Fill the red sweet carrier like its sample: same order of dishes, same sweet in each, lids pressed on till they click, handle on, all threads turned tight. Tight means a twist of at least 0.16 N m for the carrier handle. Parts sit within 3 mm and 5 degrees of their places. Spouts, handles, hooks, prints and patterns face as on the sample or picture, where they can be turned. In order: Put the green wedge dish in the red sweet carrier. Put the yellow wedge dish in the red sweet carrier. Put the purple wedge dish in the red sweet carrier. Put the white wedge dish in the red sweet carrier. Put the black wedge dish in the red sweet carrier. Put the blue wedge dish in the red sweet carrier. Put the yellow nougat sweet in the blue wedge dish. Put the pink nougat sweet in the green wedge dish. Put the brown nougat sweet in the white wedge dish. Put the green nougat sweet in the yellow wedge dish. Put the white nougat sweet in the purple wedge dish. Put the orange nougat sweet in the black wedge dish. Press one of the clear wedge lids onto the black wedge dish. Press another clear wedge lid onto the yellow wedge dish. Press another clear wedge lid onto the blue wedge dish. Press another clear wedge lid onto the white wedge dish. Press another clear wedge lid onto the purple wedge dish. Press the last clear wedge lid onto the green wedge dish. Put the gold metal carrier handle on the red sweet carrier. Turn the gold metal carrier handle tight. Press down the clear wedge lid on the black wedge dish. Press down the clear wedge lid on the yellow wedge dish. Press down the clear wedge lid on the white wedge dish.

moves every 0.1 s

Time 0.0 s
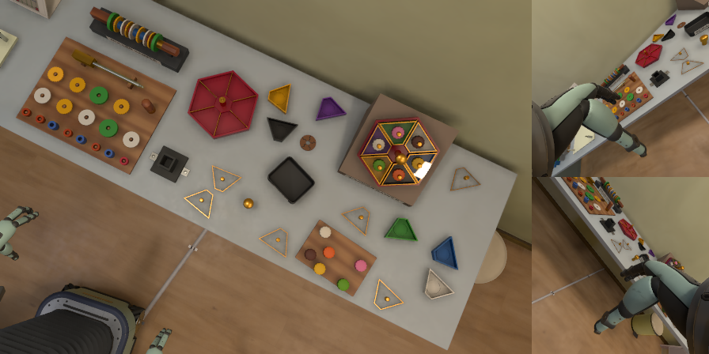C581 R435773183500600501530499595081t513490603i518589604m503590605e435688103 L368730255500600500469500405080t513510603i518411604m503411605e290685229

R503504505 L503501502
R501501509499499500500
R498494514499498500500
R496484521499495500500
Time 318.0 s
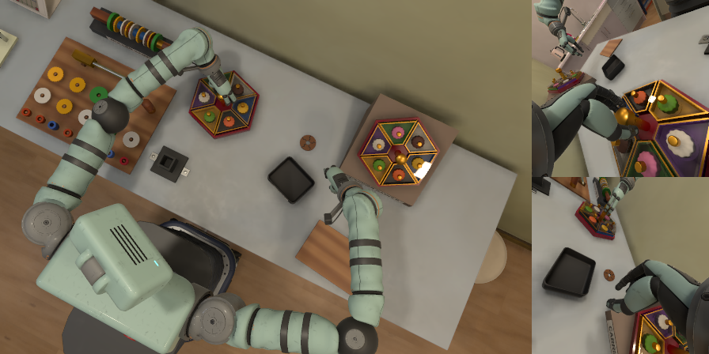C581 R547781293499600500469500595011t512523604i513556605m505536562e548723200 L470794360499600500429500571036t515485605i518437605m503437605e402754330

L498498499500469500500t498500500
L498498500500456500500t499500500
L498498499500448500500
L499498498500446499500e464486507
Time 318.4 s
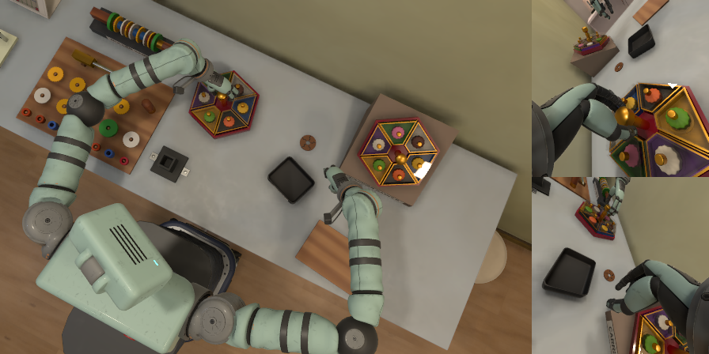C581 R547781293499600500468500595011t512523604i513556605m505536562e548723200 L470794360498600500401498517036t513485605i518437605m503437605e382755335

L500499498500446499500
L500498499500446499500
L500497500500445499500
L500498500500444499500
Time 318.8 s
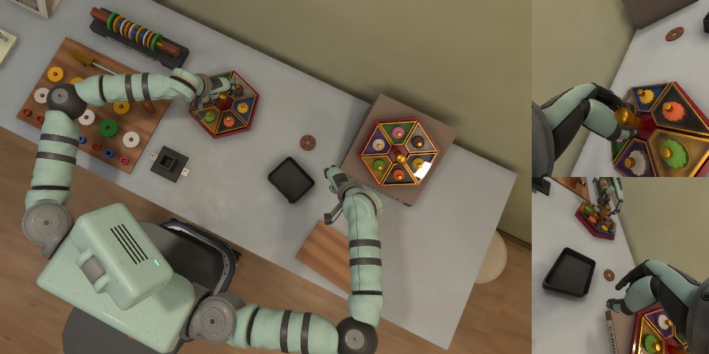C581 R547781293499600500469500595011t512523604i513556605m505536562e548724200 L470794360499600499421498439036t513485605i518437605m503437605e378745336

L499498500501444500500
L499498500501445500500
L499498500500445500500
L499498500500450501500
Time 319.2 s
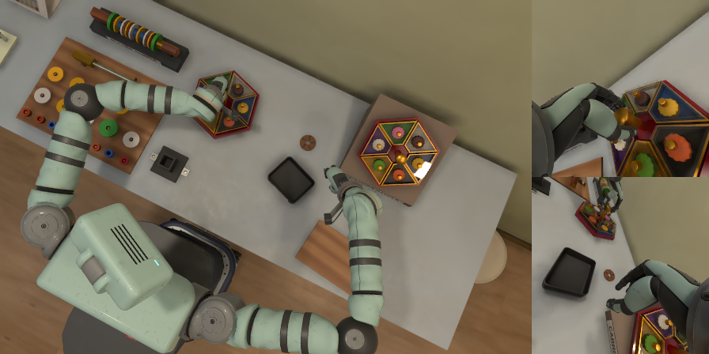C581 R547781293499600500469500595011t512523604i513556605m505536562e548724200 L470794360501600499493499400036t513485605i518437605m503437605e393739333

L499498500501456501500t499498500i500502500m501502500
L498498499501472501500t499494500i500505500m501505500
L498498498500489500500i500505500
Lt500495500i500505500m500505500
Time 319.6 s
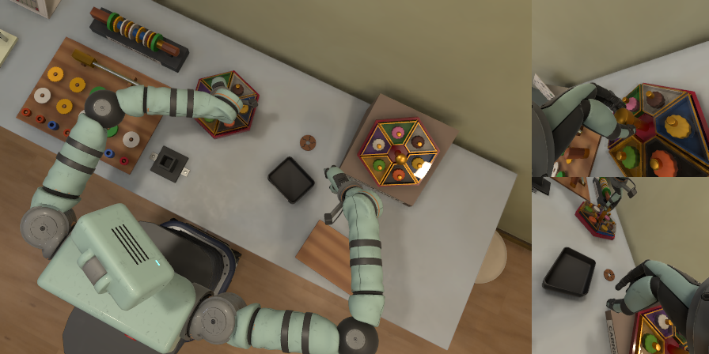C581 R547781293499600500469500595011t512523604i513556605m505536562e548724200 L470794360501600500535500406028t513482605i518441605m504441605e404736328

Lt500500499i500505500m500503500
Lt500496499i500502499m500501499
Lt501489498i500505499m500502499
Lt501483496i500508497m500504498
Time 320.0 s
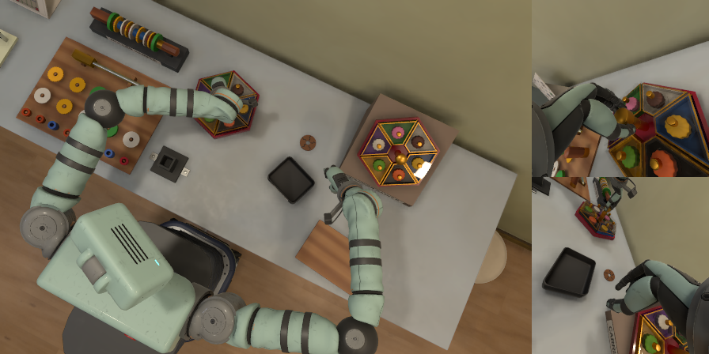C581 R547781293499600500469500595011t512523604i513556605m505536562e548724200 L470794360501600500535500406026t513481605i518442605m504442605e405736328

L499498499500501500500t501482495i499510497m500505498
L499498499500514500500m500506498
L499499499500531500500
L498499499500544500500t501485497
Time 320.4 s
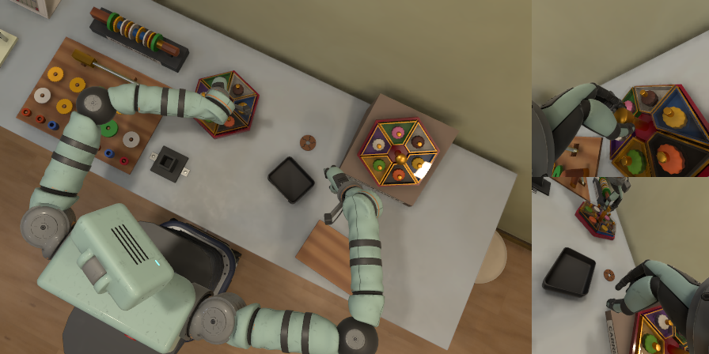C581 R547781293499600500468500595011t512523604i513556605m505536562e548724200 L471794360500600500504500400025t513479604i517442605m503442605e399738331

L498499499499552500500t501485496e458514513
L499499499499555500500t501484496
L499499499500555499500
L498499499500556499500
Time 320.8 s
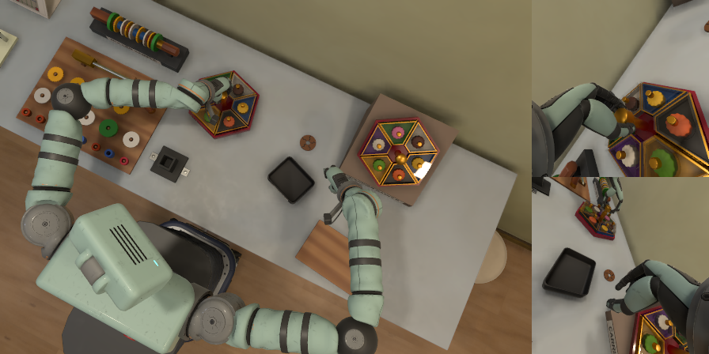C581 R547781293499600500469500595011t512523604i513556605m505536562e548724200 L470794359499600499429499429025t513480604i517442605m503442605e381744336

L498499500499555499500
L499499500499555499500
L499499500500555499500t499483496
L499499500500555499500
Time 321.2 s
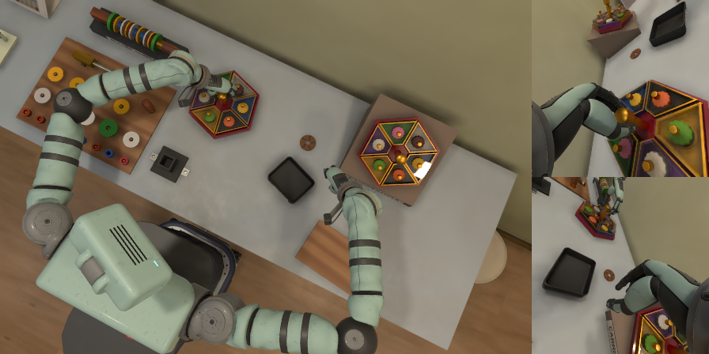C581 R547781292499600500469500595011t512523604i513556605m505536562e548724200 L470794360499600500400499505025t515480605i517442605m503443605e378752336

L499499500499555500500
L499499500499551500500
L499498500499545499500t497483495i500511497
L499498499499529499500
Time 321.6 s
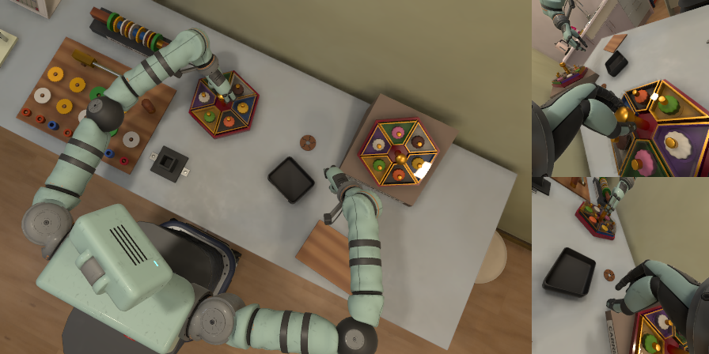C581 R547781293499600500469500595011t512523604i513556605m505536562e548724200 L470794360500600500428500569024t515479605i518442605m503442605e398754331

L499499498500511500500
Lt495484495
hold
Lt496486496i500510498m500504499
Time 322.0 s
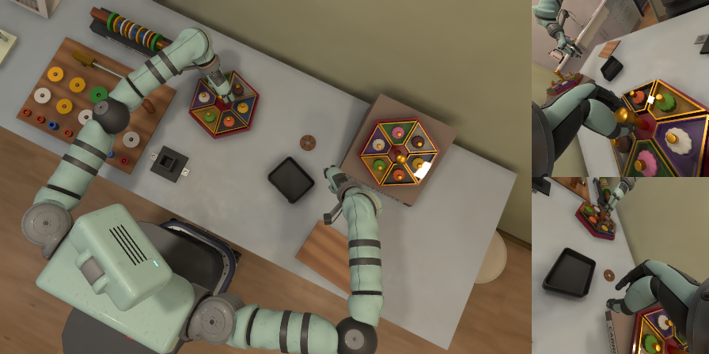C581 R547781293499600500468500595011t512523604i513556605m505536562e548724200 L470794360500600500431499573025t514479605i518442605m503442605e403753330

Lt499494499i500504500m500502500
Lt501500500i500499500m500499500
Lt501501500
Lt500501500i499498500m500498500
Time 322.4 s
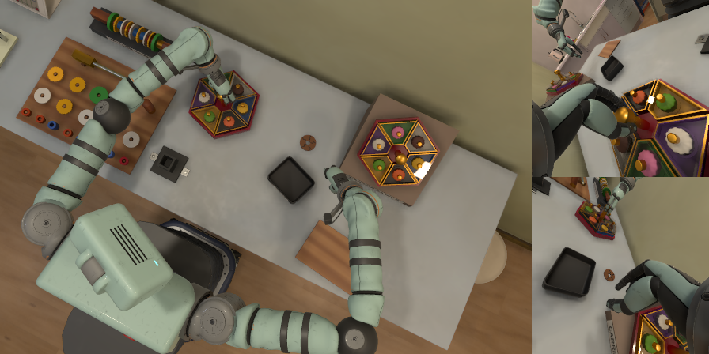C581 R547781293499600500469500595011t512523604i513556605m505536562e548724200 L470795360499600500431499573028t515481605i518440605m503441605e403753330

L499498498t500502500i500498500m500498500
Lt500504500i500496500m500496500
Lm500497500
Lt499503500i500499500
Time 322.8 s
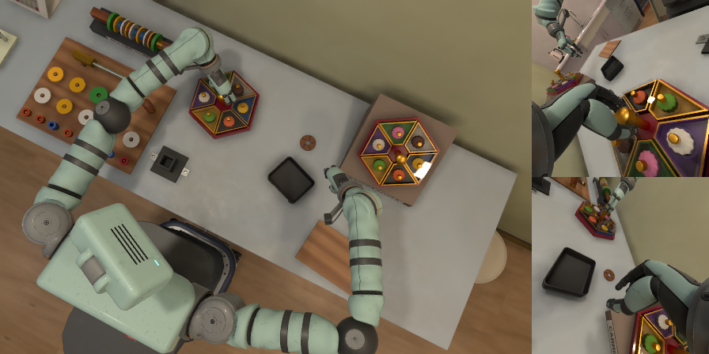C581 R547781293499600500469500595011t512523604i513556605m505536562e548724200 L470794360499600500431499573036t515485605i518437605m503437605e403753330

Lt499501500
Lt498500500
Li500499500m500499500
Li500499500
hold
L498498498500499500500
L498497499500487500500
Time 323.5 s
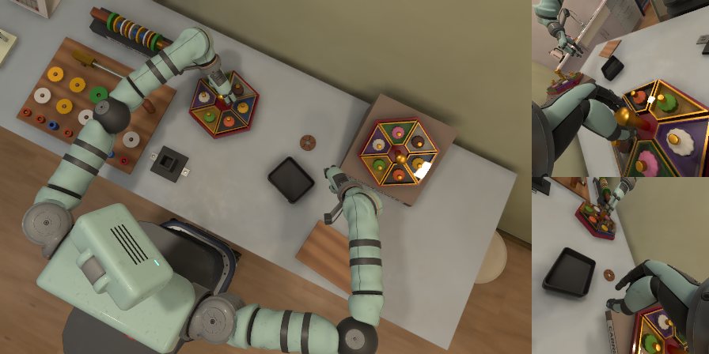C581 R547781293499600500469500595011t512523604i513556605m505536562e548724200 L470794360499600500429499570036t513485605i518436605m503436605e403753330

L499496500500471500500
L498496499500460499500
L498497499500453499500
L498498499500450499500
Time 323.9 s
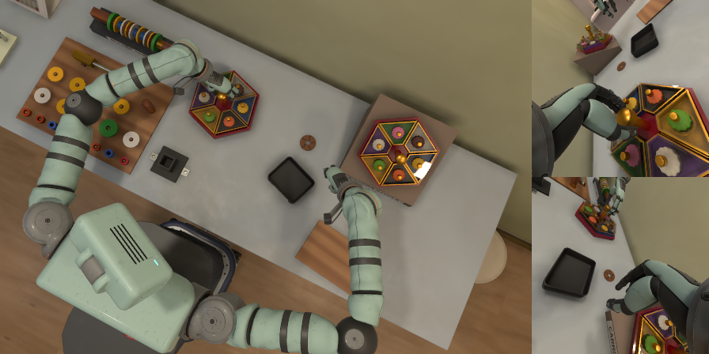C581 R547781293499600500469500595011t512523604i513556605m505536562e548724200 L470794360499600500401499514036t513485605i518436605m503436605e384755335

L499498499500450499500
L499498498500450499500
L500499498500450499500
L500498499500454499500
